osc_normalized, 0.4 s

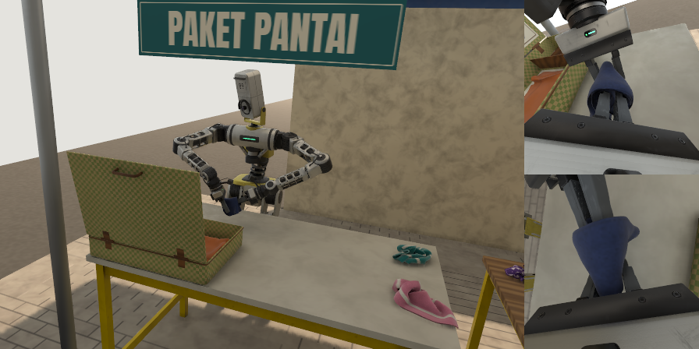R 422 18 88, -16 43 -89, 94 35 0, 31. L 408 53 122, 33 -82 -46, -87 -9 -48, 8. Base. Camera 2054 746 808, -91 -31 -28, -34 94 6

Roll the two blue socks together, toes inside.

[0.009, -0.019, -0.012, 0.000, 0.000, 0.000, 0.51, 0.000, 0.000, 0.000, 0.000, 0.000, 0.000, 0.82, 0.000, 0.000, 0.000]
